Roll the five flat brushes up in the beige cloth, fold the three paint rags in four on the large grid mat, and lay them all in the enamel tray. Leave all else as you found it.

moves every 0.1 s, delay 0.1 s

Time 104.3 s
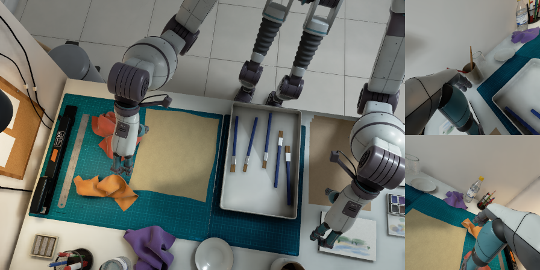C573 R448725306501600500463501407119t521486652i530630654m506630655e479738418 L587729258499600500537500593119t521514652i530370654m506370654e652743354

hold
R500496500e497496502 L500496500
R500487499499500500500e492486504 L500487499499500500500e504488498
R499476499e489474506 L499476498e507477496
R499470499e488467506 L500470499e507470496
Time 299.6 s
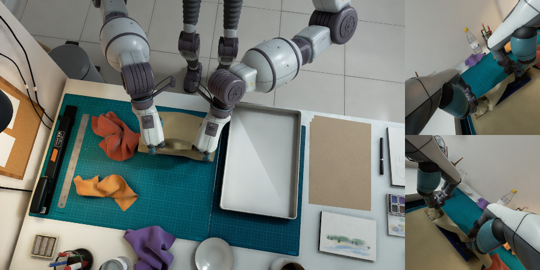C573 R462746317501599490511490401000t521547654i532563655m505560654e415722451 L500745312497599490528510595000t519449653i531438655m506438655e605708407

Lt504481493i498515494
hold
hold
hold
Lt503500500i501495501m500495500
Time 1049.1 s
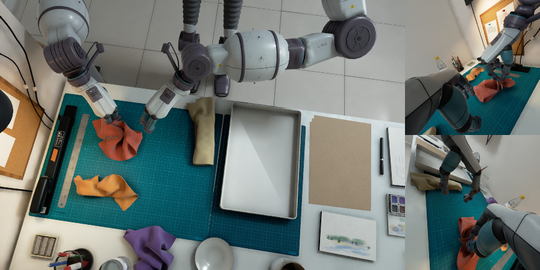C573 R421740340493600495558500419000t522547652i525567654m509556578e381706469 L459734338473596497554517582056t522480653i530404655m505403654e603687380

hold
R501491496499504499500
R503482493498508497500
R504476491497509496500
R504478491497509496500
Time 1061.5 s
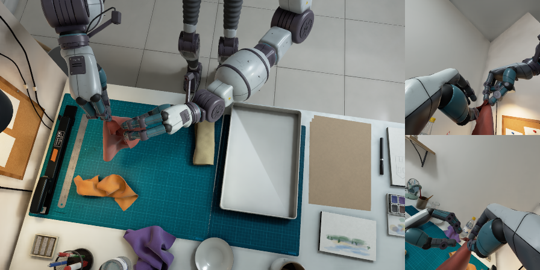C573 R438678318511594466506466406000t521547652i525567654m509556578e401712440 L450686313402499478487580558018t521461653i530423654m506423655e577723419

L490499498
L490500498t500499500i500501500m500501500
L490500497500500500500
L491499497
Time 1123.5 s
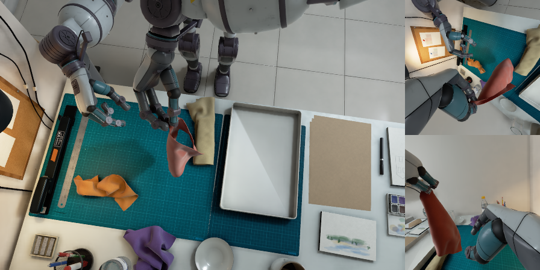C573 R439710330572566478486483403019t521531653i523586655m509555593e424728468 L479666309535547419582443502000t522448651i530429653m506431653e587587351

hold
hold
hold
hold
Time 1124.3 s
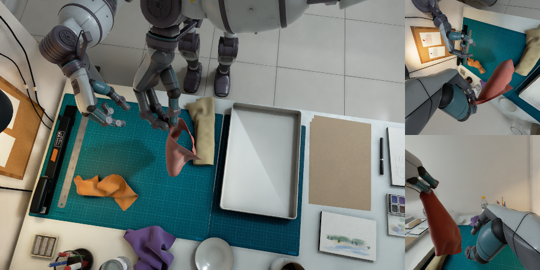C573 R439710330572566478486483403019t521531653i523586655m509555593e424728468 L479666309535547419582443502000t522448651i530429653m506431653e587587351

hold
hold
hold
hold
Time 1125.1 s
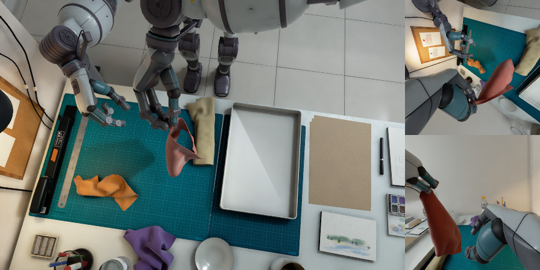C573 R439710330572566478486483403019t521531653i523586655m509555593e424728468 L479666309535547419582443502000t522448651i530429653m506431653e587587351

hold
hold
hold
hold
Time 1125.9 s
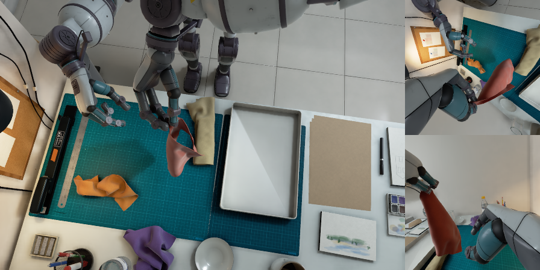C573 R439710330572566478486483403019t521531653i523586655m509555593e424728468 L479666309535547419582443502000t522448651i530429653m506431653e587587351

hold
hold
hold
hold
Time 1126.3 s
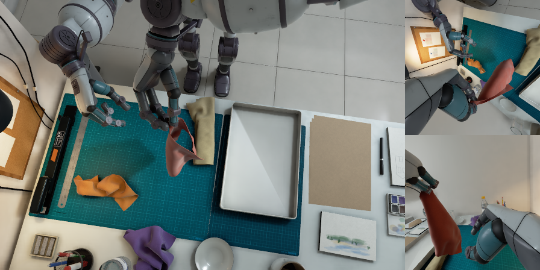C573 R439710330572566478486483403019t521531653i523586655m509555593e424728468 L479666309535547419582443502000t522448651i530429653m506431653e587587351

hold
hold
hold
hold
hold
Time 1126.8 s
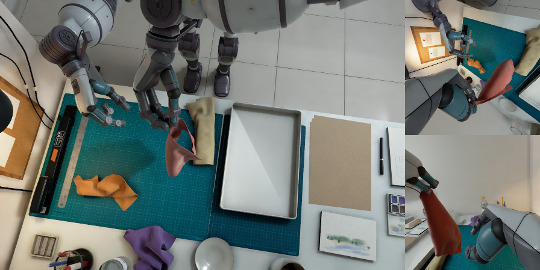C573 R439710330572566478486483403019t521531653i523586655m509555593e424728468 L479666309535547419582443502000t522448651i530429653m506431653e587587351

hold
hold
hold
hold
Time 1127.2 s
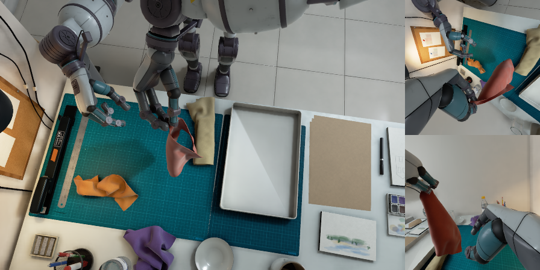C573 R439710330572566478486483403019t521531653i523586655m509555593e424728468 L479666309535547419582443502000t522448651i530429653m506431653e587587351

hold
hold
hold
hold
hold
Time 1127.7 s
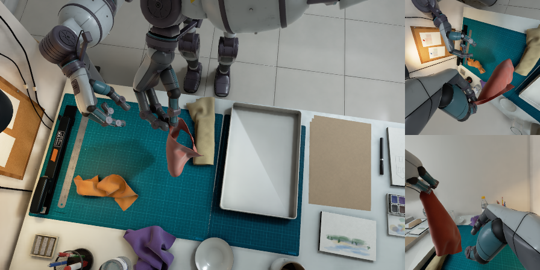C573 R439710330572566478486483403019t521531653i523586655m509555593e424728468 L479666309535547419582443502000t522448651i530429653m506431653e587587351

hold
hold
R500501503500503499500 L497499500501494504500
R500501505500505499500i500499500 L494499500502489508500
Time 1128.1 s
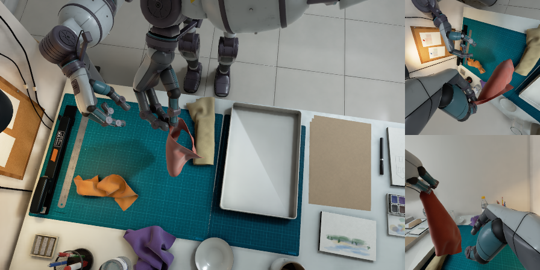C573 R439710330572566477485483403019t521531653i523586655m509555593e424728468 L479666310535547419582443503000t522448651i530429653m506431653e587587351

R501502507501506498500e507503514 L493499500503486510500
R501501506501507498500e502502516 L493498499503486511500
R501502506500507498500e500501517 L493499500503486511500
R501502507500506498500t501500500e501501517 L493500500502486510500t501496499
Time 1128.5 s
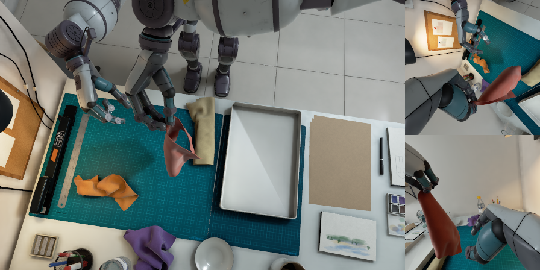C573 R439711332571564471476484404018t521531653i523585655m509555593e426729473 L476666310543556429588455517000t522448651i530429653m506431653e585590350

R501502506500506497500e507502514 L493498499502486510500
R501502506501507497500e512503512 L493499499502487510500i499505499
R502503506501507498500e510502513 L495499499502487510500m500501500
R502501506500506498500t500501500i500499500e505501514 L495499499502486510500t501496499
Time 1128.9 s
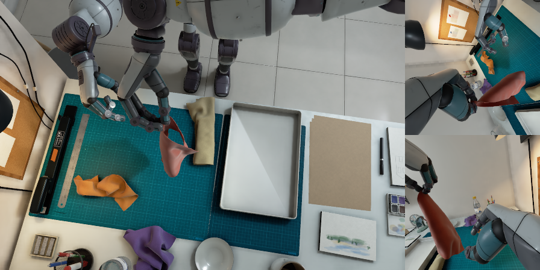C573 R439712334571562466467486407018t522531653i523585655m509555593e428730479 L474666310547564439588465532000t522448651i530429653m506431653e583594349

R502501506500506498500e503500514 L494498499503486510500t501495498i500506498
R501503507501506498500e503500515 L493500500503486510500m500501500
R501501506501507498500e503500514 L493498499502486510500
R501502506501506498500e501499514 L495499500502487509500
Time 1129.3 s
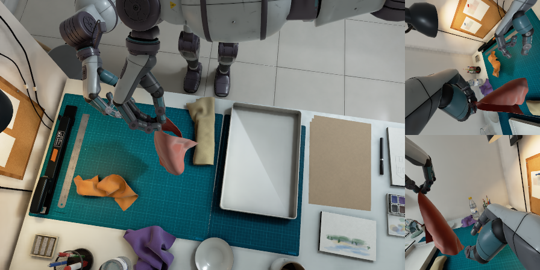C573 R440712337569560459458488410017t522532653i523584655m509555593e430730485 L471665310548574453584478550000t521448651i530430654m506433653e581598348

R501501503500504498500e487497513 L497501500501492506500
R501499501e471492511
Re462489510
Re461487508
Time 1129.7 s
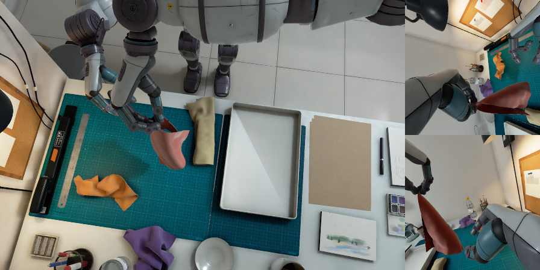C573 R440712338568559456453489412017t522532653i523584655m509555593e425729490 L470666310547578459580483558000t521448651i530430654m506433653e580600347

Re461485507
Re462484506
Re463483504
Re464483503
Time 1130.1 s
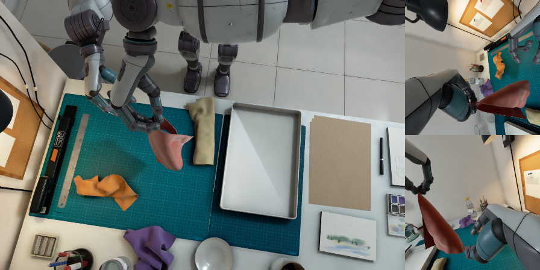C573 R440712338568559456453489412017t522532653i523584655m509555593e409723493 L470666310547578458580483558000t521448651i530430654m506433653e580600347

Re465482502
Re467481501 L500499500501500500500
Re468480500 L500499500
Re469480499
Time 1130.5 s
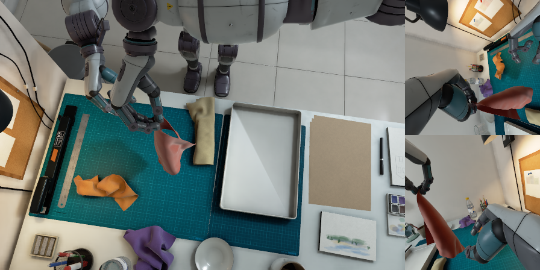C573 R440712338568559456453489412017t522532653i523584655m509555593e395716494 L470666310547578459580483558000t521448651i530430654m506433653e580600347

Re470480498
R500500500e472480497
Re473479496
Re474479496
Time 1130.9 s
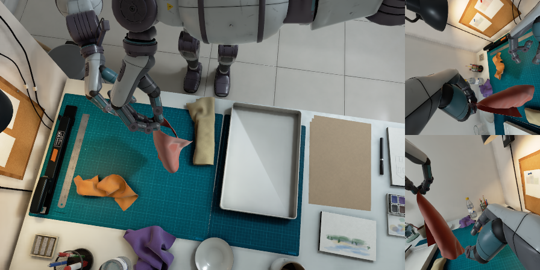C573 R440712338568559456453489412017t522532653i523584655m509555593e383707493 L470666310547578459580482558000t521448651i530430654m506433653e580600347

Re475479495
Re477479495
Re478479494
R500500501500501500500t500501500i500499500e486486497 L499499500500498502500
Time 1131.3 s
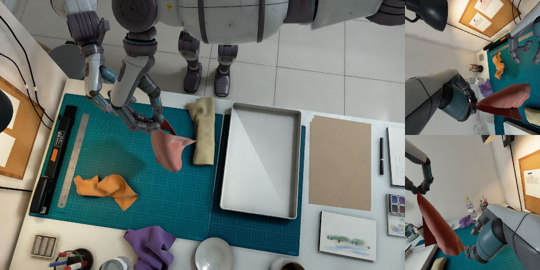C573 R440713338568559456453489412017t522532653i523584655m509555593e373699491 L470666310547578459580482558000t521448651i530430654m506433653e580600347

R501502504501503499500e502502505 L497500500501492506500
R501502506501505498500e515514511 L496499499502488509500
R502502507501506497500e520518513 L495499499503486510500
R502501506500507498500e522519513 L495499500502486510500
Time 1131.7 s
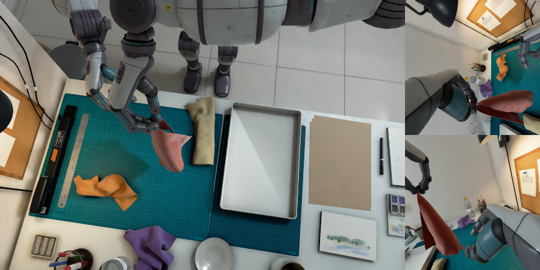C573 R440713339567558454449490414016t522533653i523584655m509555593e372698492 L469665310545582465575487565000t521448651i530430654m506433653e579602347

R503501504500507498500e526521512 L494499501499488510500
R504501503499507498500e529522511 L494499501497489509500
R505501504499507498500 L494500501496489508500
R505501504500507498500 L493501501496488508500e492505499
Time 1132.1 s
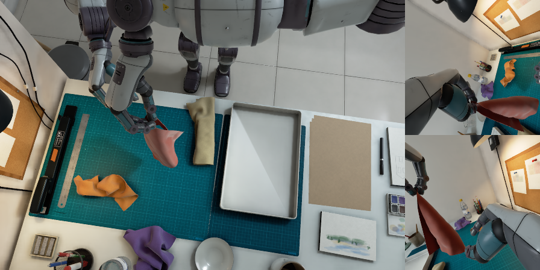C573 R441713341564555446440492420016t522533653i523584655m509555593e382706497 L466665311537589473562498579000t521448651i530430654m506433653e578605347

R505501504500507498500 L493499501496488508500e492504499
R505501503499508498500 L493499501496489508500e492505499
R505503504499508498500 L494501501496489508500e493509498
R506501503499507497500 L494500501496489509500e492508499
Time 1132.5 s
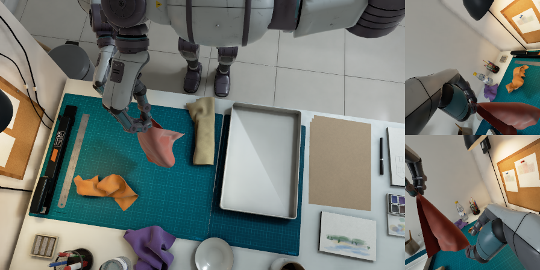C573 R443714342560554441433493426016t522533653i523584655m509555593e395714501 L463665311532591474549508587000t521448651i530430654m506433653e575607346

R505501503500507497500 L494500502496488509500
R504501503500507498500 L493500501496488508500
R505502504500507498500 L493501502497489508500
R505501504499508498500 L493500501497489508500
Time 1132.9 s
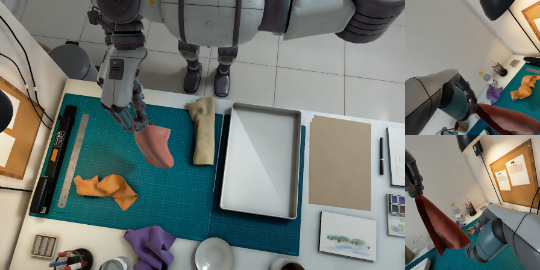C573 R445714343556551434425496433016t522533653i523584655m509555593e408720504 L461665312525593474532518593000t521448651i530430654m506433653e572611346

R505500503499508498500 L494499501496489508500
R506501503499507498500 L494500501496488508500
R505501503500507498500 L494500502496488508500e488507499
R505502504500507498500e531507505 L493501502496489508500e488507499
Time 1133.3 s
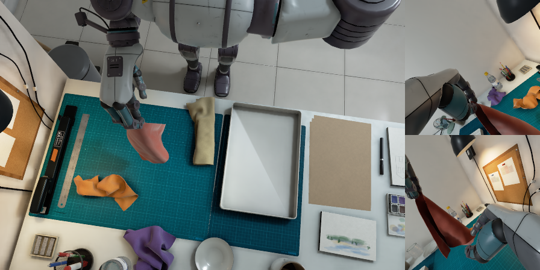C573 R447714345549549428418498443016t522533653i523584655m509555593e423725507 L457665312516595472511526596000t521448651i530430654m506433653e568615346

R505501503499507498500e526505504 L493500501496489508500e488507500
R504500503499506498500e519503503 L495500501497491507500
L497500501
L500501500499498501500
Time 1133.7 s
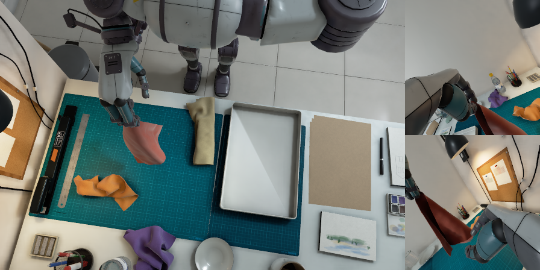C573 R448714346544547423414500450016t522533653i523584655m509555593e434728509 L455665313511595470496530595000t520448651i530430654m506433653e563618345

hold
R500501500
hold
L500499500
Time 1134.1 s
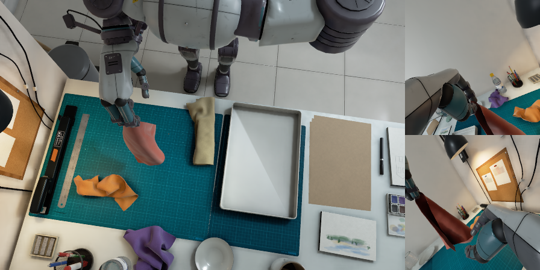C573 R448714346544547423413500451016t522533653i523584655m509555593e435728509 L454666313510595470494531595000t520448651i530430654m506433653e563619345

hold
hold
hold
hold
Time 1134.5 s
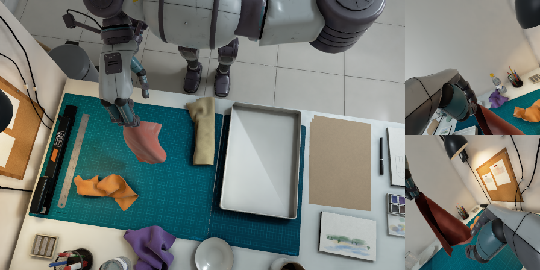C573 R448714346544547423413500451016t522533653i523584655m509555593e435728509 L455665313510595469494531595000t520448651i530430654m506433653e563619345

hold
hold
hold
hold
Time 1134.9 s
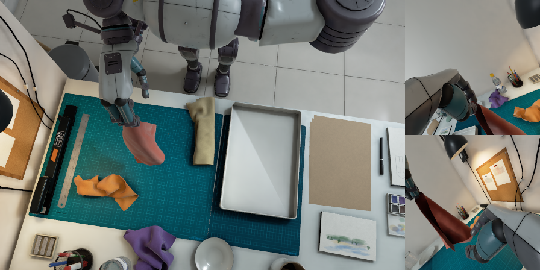C573 R448714346544547423413500451016t522533653i523584655m509555593e435728509 L455665313510595469494531595000t520448651i530430654m506433653e563619345

hold
hold
hold
hold
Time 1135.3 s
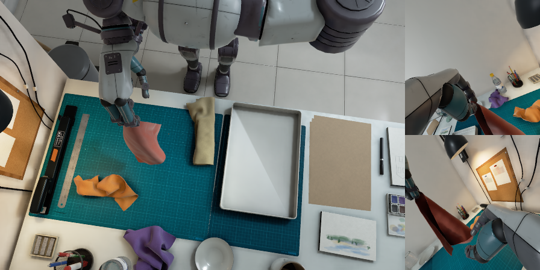C573 R448714346544547423413500451016t522533653i523584655m509555593e435728509 L454665313510595469494531595000t520448651i530430654m506433653e563619345

hold
hold
hold
hold
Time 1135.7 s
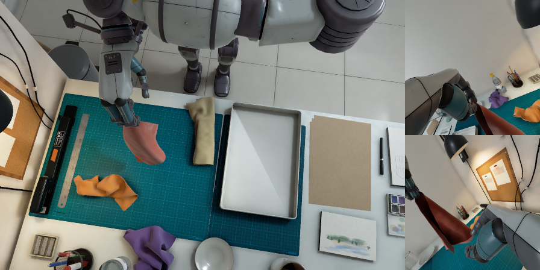C573 R448714346544547423413500451016t522533653i523584655m509555593e435728509 L455665313510595469494531595000t520448651i530430654m506433653e563619345

hold
hold
hold
hold
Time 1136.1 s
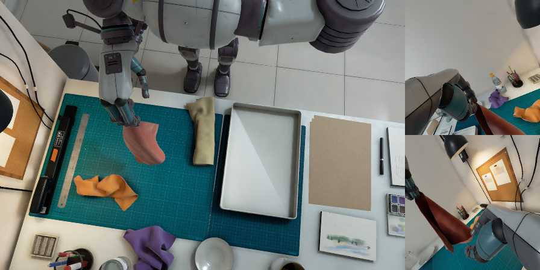C573 R448714346544547423413500451016t522533653i523584655m509555593e435728509 L455665313510595469494531595000t520448651i530430654m506433653e563619345

hold
hold
hold
hold
hold
